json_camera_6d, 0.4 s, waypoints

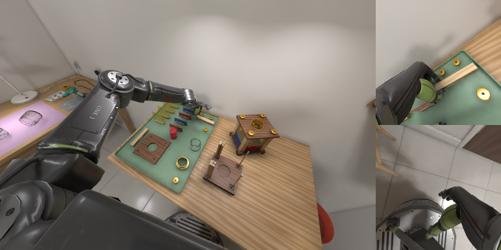R 268 847 554, -37 13 92, 52 85 9, 96, tips 15 -12 123, 21 106 124, 4 106 125, -13 107 122, -28 104 102. L 59 -57 777, 0 67 74, -46 66 -60, 8, tips 15 -29 124, 15 -61 126, 6 -44 71, -10 -40 63, -22 -40 57. Base. Head 19 48. Camera 1424, 0 -67 -74
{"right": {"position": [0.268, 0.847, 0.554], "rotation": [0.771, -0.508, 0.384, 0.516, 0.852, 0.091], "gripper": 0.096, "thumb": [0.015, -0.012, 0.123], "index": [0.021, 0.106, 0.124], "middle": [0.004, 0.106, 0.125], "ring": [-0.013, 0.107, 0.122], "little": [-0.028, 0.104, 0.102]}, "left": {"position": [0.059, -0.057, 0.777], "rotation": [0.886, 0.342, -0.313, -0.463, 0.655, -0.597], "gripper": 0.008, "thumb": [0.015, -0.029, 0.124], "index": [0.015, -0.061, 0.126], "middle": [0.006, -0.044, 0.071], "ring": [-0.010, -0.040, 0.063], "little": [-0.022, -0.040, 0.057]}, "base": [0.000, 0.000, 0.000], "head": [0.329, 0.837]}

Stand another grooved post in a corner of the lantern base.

{"right": {"position": [0.268, 0.848, 0.554], "rotation": [0.771, -0.509, 0.383, 0.516, 0.852, 0.092], "gripper": 0.096, "thumb": [0.015, -0.012, 0.123], "index": [0.021, 0.106, 0.124], "middle": [0.004, 0.106, 0.125], "ring": [-0.013, 0.107, 0.122], "little": [-0.028, 0.104, 0.102]}, "left": {"position": [0.138, -0.110, 0.654], "rotation": [0.886, 0.341, -0.313, -0.463, 0.654, -0.598], "gripper": 0.000, "thumb": [0.015, -0.033, 0.123], "index": [0.016, -0.057, 0.125], "middle": [0.006, -0.044, 0.071], "ring": [-0.010, -0.040, 0.063], "little": [-0.021, -0.040, 0.057]}, "base": [0.000, 0.000, 0.000], "head": [0.328, 0.837]}
